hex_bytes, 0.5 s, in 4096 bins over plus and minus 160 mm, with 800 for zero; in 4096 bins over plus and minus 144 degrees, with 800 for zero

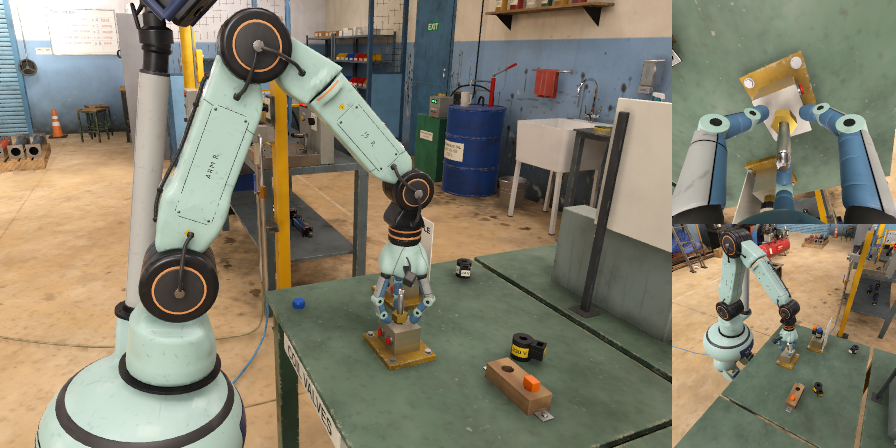R 129 478 843, 0 100 0, -86 0 51, 41, tips 0 -28 147, 25 14 147, -24 14 147. Base. Camera 1410, 0 33 94, 100 -1 0

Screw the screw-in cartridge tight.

7FE7FA80180080084AD3A80086D8007977C48018667C4801800800800
